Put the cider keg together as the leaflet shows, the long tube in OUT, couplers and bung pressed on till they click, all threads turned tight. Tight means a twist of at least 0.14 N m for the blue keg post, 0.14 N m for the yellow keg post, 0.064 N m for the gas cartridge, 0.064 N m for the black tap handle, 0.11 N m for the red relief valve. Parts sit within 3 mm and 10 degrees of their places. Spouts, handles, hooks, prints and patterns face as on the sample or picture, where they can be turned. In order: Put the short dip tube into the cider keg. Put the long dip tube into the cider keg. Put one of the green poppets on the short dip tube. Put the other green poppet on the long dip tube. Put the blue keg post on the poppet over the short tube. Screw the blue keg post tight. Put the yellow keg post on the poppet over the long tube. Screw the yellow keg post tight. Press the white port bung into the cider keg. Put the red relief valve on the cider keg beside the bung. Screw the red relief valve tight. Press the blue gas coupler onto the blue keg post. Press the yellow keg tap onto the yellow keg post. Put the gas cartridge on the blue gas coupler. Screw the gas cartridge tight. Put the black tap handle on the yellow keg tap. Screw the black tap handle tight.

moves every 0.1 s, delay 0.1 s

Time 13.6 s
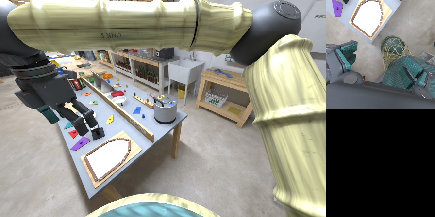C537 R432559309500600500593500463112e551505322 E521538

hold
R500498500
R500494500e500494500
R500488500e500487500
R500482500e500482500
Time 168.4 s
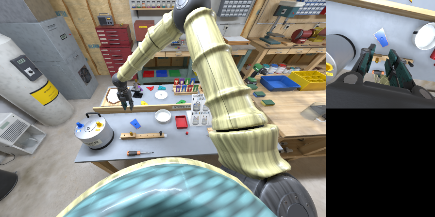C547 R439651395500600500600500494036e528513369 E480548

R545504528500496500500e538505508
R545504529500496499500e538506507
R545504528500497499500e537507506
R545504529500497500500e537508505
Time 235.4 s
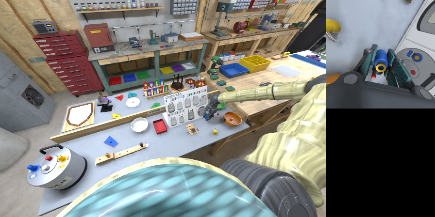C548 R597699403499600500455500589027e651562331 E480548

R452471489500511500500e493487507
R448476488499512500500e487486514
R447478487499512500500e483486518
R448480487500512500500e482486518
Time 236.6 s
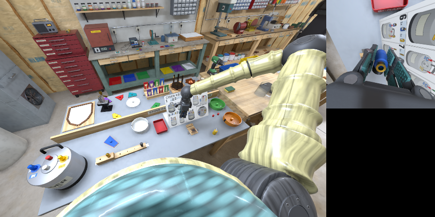C548 R533670388500600500510500599027e621538356 E480548

R447484487500512501500e462485520
R448487487500512500500e459488520
R449490488500512500500e457490520
R450492489500511501500e454492519
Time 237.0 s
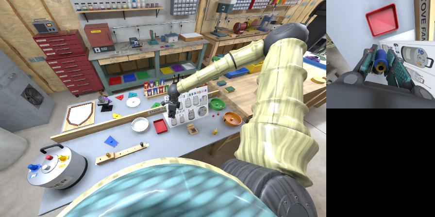C547 R514665384501600501526499597027e609533364 E480548

R449493488499511501500e454492517
R448493488499512501500e453493515
R447492488500512501500e452494513
R448493487500512501500e452495511
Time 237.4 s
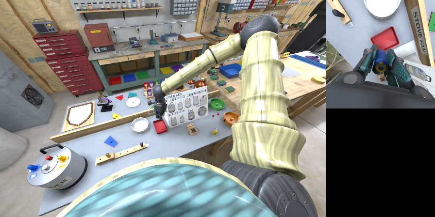C548 R491662379500600500543500590027e587529371 E480548

R449494488500512500500e451496509
R449493489500511500500e452497507
R448493487500511501500e453497505
R448493487500512501500e452497503
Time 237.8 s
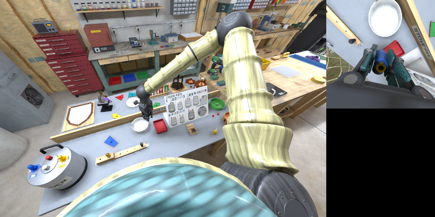C548 R468659373501600500559500581027e565527376 E480548

R449494488500512501500e452498501
R449493489500512501500e453499499
R449494488500512501500e455501498
R449494488500511500500e454501496
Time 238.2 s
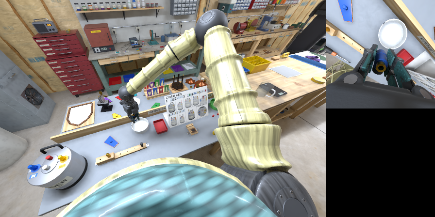C548 R445656368500600500573500568027e543526376 E480548

R448493488500511500500e453501494
R448493488500512501500e455500492
R449493487500512501500e456502491
R449493488501512501500e456503489
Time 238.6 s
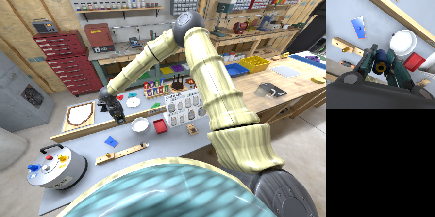C547 R419654362501600500585500552027e517527373 E480548

R448494488501512501500e455504487
R449494488500511501500e457505486
R449493488500511500500e458506485
R449493488500512501500e459507484
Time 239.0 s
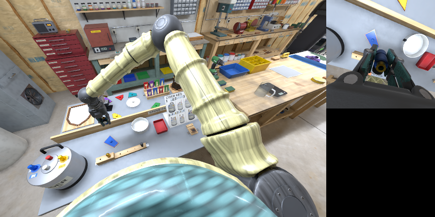C547 R399651358501600500592500538027e503528368 E480548

R449494488500512501500e459508482
R449494488500512501500e459510481
R449494488501512501500e460510479
R452494489501511500500e461511478
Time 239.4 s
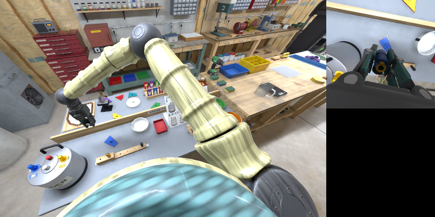C547 R376648353500600499598500520027e484533360 E480548

R456494490500510501500e466510479
R465495492500508501500e474509483
R476497494501505501500e481508488
R488498497501503501500
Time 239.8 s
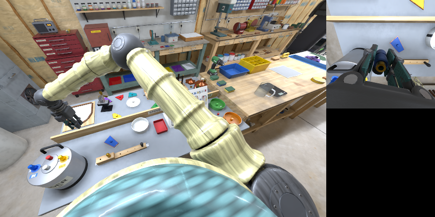C547 R359646349501600500600499507027e469538352 E480548

hold
hold
hold
hold
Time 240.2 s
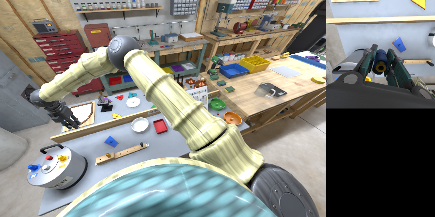C547 R356646348500600500600500505027e466538350 E480548

hold
R500499500
hold
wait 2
B500500504
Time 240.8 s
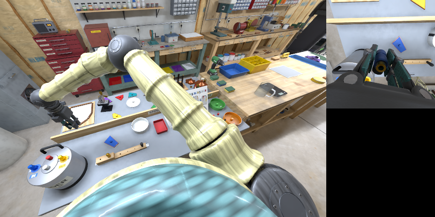C547 R356646348500600500600500505027e466538350 E480548

B500500516
B500500533
R498500498 B500500548
B500500558
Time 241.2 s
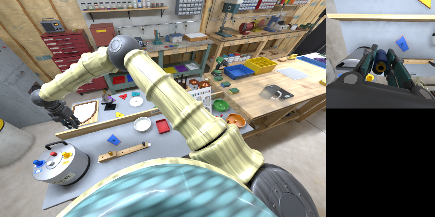C548 R356646348499600500600501505027e466538350 E480548

R498500498 B500500563
B500500564
B500500558
B500500547
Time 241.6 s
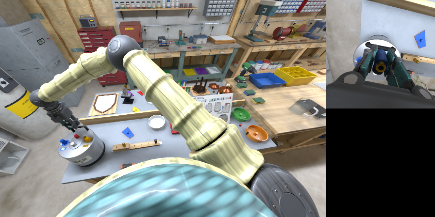C547 R356646348500600500600500505027e466539349 E480548

B500500533
R502499501 B500500516
R503499502
hold
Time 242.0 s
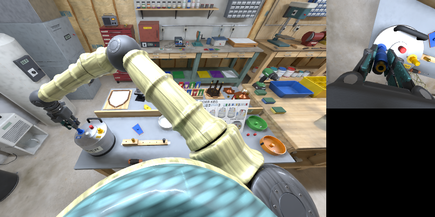C547 R356646348500600501600500505027e466538350 E480548

hold
hold
R500510496
R501519495
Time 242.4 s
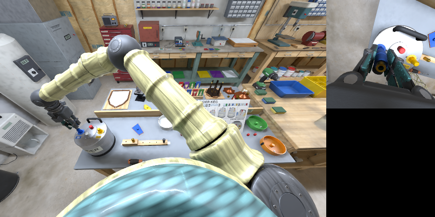C547 R356646348500600500600500505027e466538350 E480548

R501517496
R500510499
R500506499
R500505499
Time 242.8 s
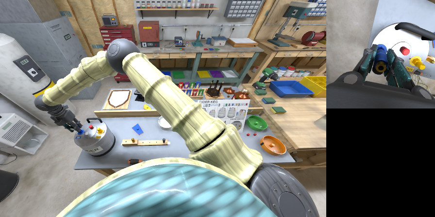C548 R357653347500600500600500505027e465541349 E480548

R500508500e500507502
R500511500
R500512500
R500511500
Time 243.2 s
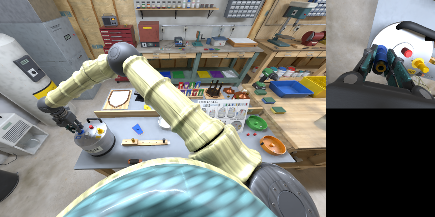C547 R357657347500600500600500505027e464544350 E480548

R500509500
R500511500
R500513500
R500515500
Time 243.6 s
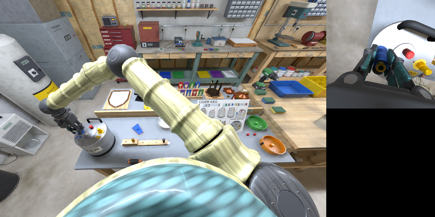C547 R356658347500600501600500505027e463545350 E480548

R500516500
R500518500
hold
hold
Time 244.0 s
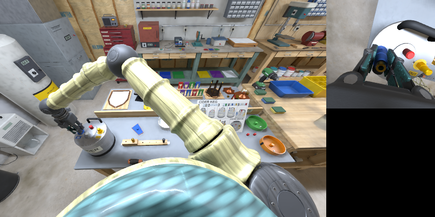C547 R356658347499600501600501505027e462545350 E480548

R500519500
R501521500
R500522500
R500522500
R500523500
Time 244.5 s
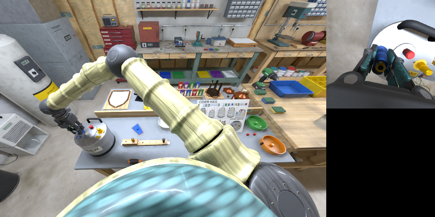C547 R356659347499600501600500505027e462545350 E480548

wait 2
R500514500e501510504
R500507500
R500503500
R500500500
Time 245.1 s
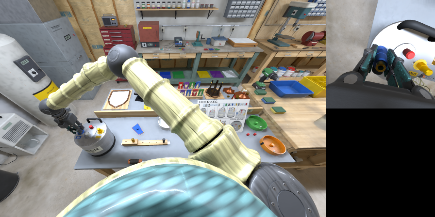C547 R356659347500600501600500505027e463545350 E480548

R500499500
hold
hold
R500499500499500500517
hold
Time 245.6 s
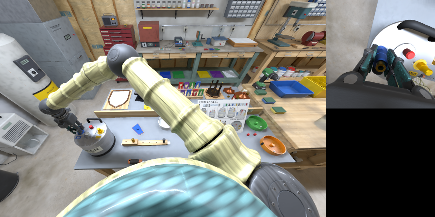C547 R357659347500600501600500505027e464545349 E480548

hold
hold
hold
hold
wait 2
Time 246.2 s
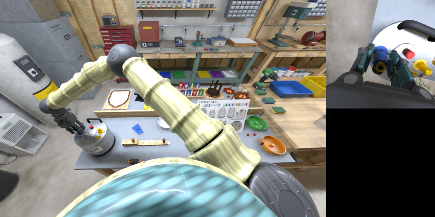C547 R357658347500600500600500505044e464545350 E480548

hold
R500501499
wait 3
R500485500
R501469500e507482500
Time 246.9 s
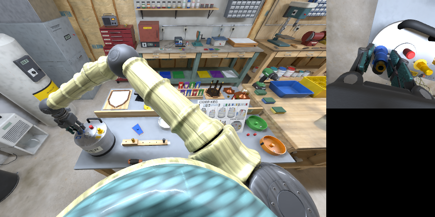C547 R357659346500600500600500505044e464545350 E480548

R504456500500501500500e511475501
R510453500500502500507e515470502
R527468502500503500500e525470509
R544489504500503499500e535473515
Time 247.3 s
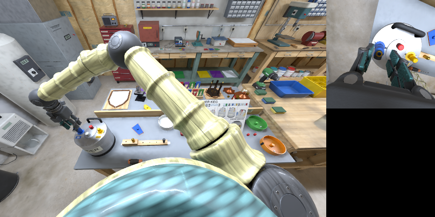C547 R359641347500600500600500503046e469534350 E480548

R553501506499503499500e539478518
R554505506499503500500e539480517
R555507505499503500500e540481515
R556507505500504499500e539483513
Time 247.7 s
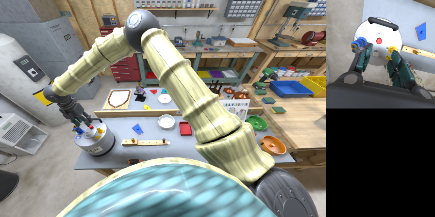C548 R379639349499600500600501498051e485523357 E480548

R556507505500504499500e539484512
R555507506499503499500e538485510
R555507506499503499500e538486509
R555507505500503499500e538488508
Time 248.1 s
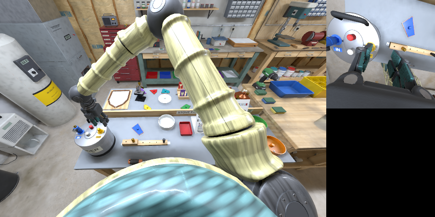C547 R404642351499600500600501493051e502515362 E480548

R554506505500503499500e538488506
R555507505500504499500e539489505
R555507505500504500500e539489504
R554507505499503500500e539490503
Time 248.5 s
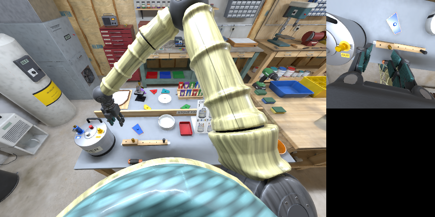C547 R428645353500600501599500488051e520509365 E480548

R553506505499503499500e538492501
R554506505500503499500e539493500
R554507506500503499500e540494500
R554506506500504499500e540495499
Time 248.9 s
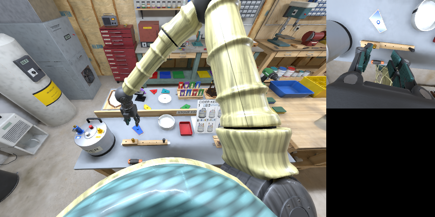C548 R452648355499600500599501483051e538505365 E480548

R554507505500504499500e541495498
R554506505500503499500e542496496
R554506505500503499500e543498495
R554506505500503499500e545499493
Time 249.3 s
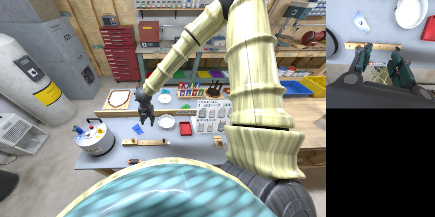C547 R477651358499600500598500478051e557503364 E480548

R554506505500503499500e545500492
R554506505500504499500e546501490
R554506506500504499500e547502488
R554507506500503499500e548503486
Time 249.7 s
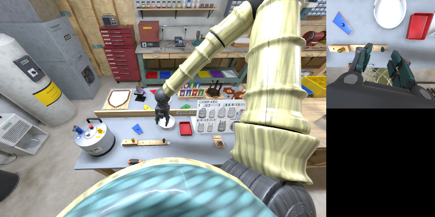C548 R501654360499600500596500473051e578503360 E480548

R554507505500503499500e549505484
R554506506501504499500e549505480
R555506506501504499500e548505477
R554506506500503499500e547505475
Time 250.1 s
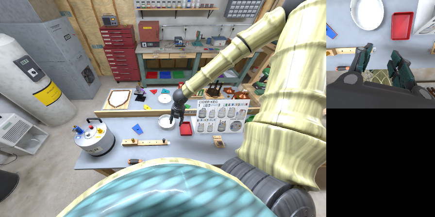C548 R525657362499600500595501468051e601506353 E480548

R554505506500503499500e545506473
R554506506500503499500e542505472
R555506506500504498500e538505471
R555506506501504498500e534504470
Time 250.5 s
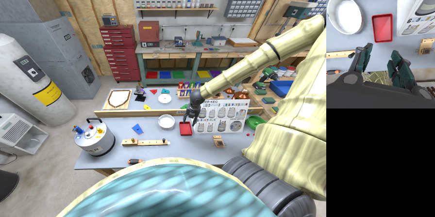C548 R549660364499600500593501463051e622509340 E480548

R555505507501503499500e530502469
R555505507500503499500e521496473
R555507506500503498500e499482485
R554508507500504498500e478471499
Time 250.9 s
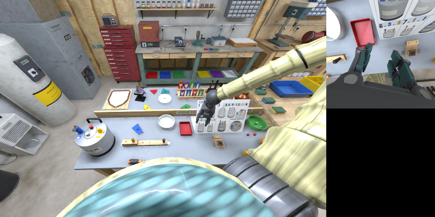C547 R575663367498600500591501458051e635508326 E480548

R553509507500504498500e472473507
R551511507500503499500e479484509
R550515506501503499500e497501504
R546520505501503499500e506511503
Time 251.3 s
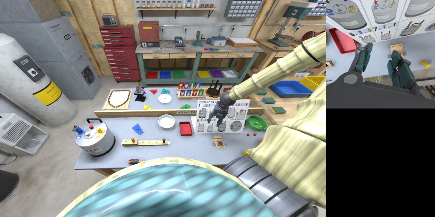C547 R600668369499600500588501453051e631502327 E480548

R535519503500503499500e501510508
R521514503e499508509
R508506502e499504506
Re498501503
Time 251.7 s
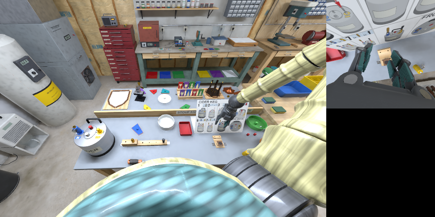C548 R611676370499600500587501450051e630506328 E480548

R497497498
R497498498
hold
hold
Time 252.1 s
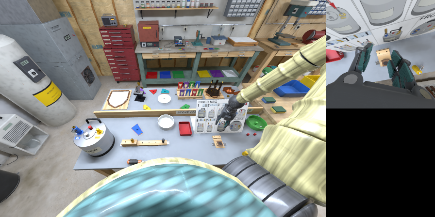C548 R611676370500600500587500450051e627505329 E480548

R500501500
R500501501
hold
R501501501
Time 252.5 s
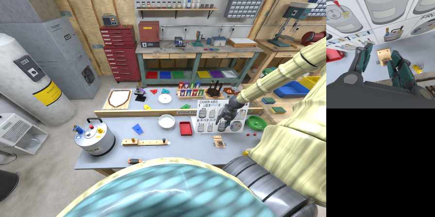C547 R613675371500600500587500450051e631506330 E480548

hold
hold
B500500496
B500500484
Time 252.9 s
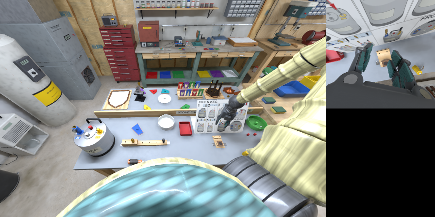C548 R612676371500600500587500450051e629506329 E480548

B500500466
R503500498 B500500451
B500500441
R502501499 B500500436
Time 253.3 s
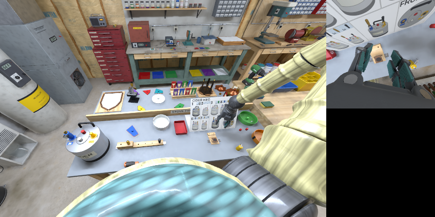C548 R613675371501600500587499450051e632506329 E480548

B500500438
B500500446
B500500457
R495498499 B500500473
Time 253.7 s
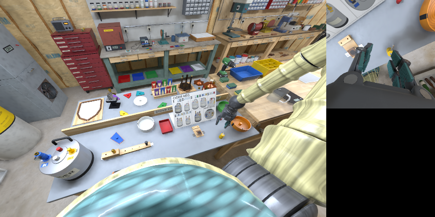C548 R611676370500600500587500450051e628506329 E480548

R494498500
R494499501
hold
hold
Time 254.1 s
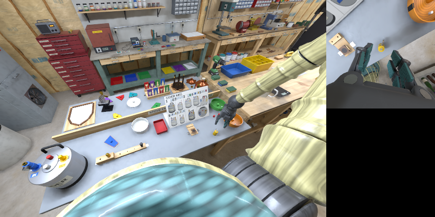C548 R609676370500600500587500450051e624504329 E480548

hold
hold
hold
hold
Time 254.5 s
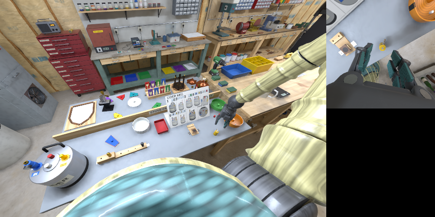C547 R611675370501600500587500450051e629505330 E480548

R504503501
hold
R499503499
R498513497
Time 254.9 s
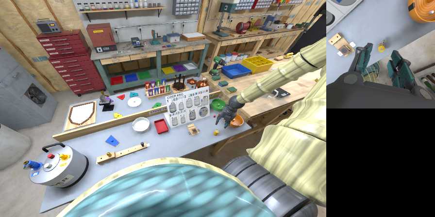C548 R612676371500600500587500450051e630506329 E480548

R499523496e498519518
R500526496e501522517
R501521497
R502510498
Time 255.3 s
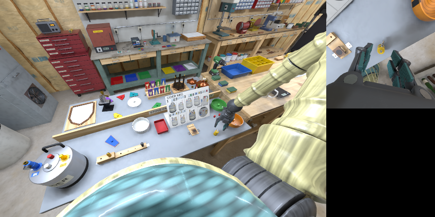C548 R612685369500600500587500450051e627512336 E480548

R502503499
hold
hold
hold
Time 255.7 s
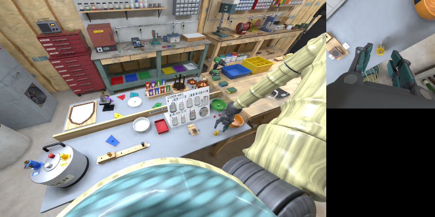C547 R614688370500600500587500450051e629515339 E480548

hold
R498497499
R498497499
hold
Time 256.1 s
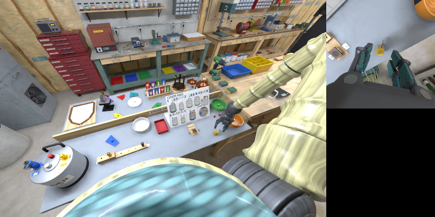C548 R614688370500600500587500450051e628514338 E480548

hold
R500511497
R499521494
R498527495e481518528
